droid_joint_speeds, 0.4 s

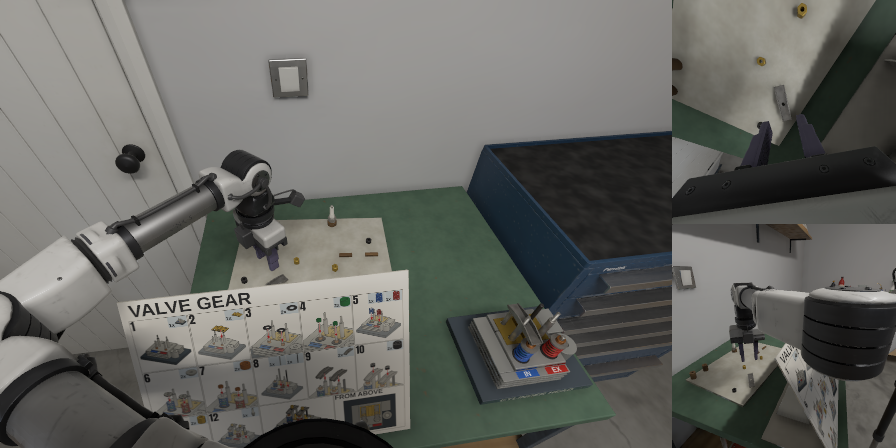R joints -64 92 92 109 -91 -87 9, 710 76 119, 0 -1 -100, -81 -59 0, 35. Torso joints 684. Base. Camera 251 -11 659, 71 -10 -70, -13 -99 0

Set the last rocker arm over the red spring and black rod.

[0.01, -0.06, 0.07, -0.02, 0.08, 0.04, 0.01, 0.68, -0.002, 0.000, 0.000, 0.000]
